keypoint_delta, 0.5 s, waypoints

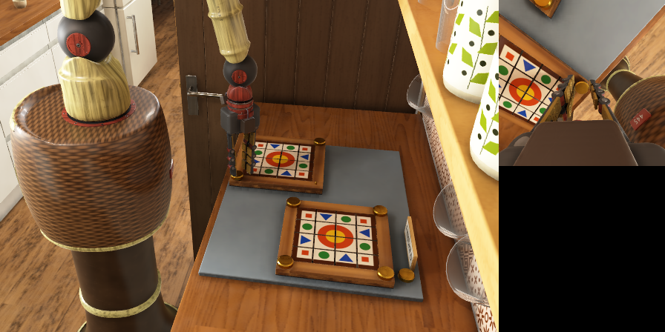R -21 763 1143, 0 100 0, -85 0 -53, 32. Base. Camera 843, 0 55 83, 100 0 0

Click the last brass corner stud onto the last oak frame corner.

R597500367519500472479500530 B500500500
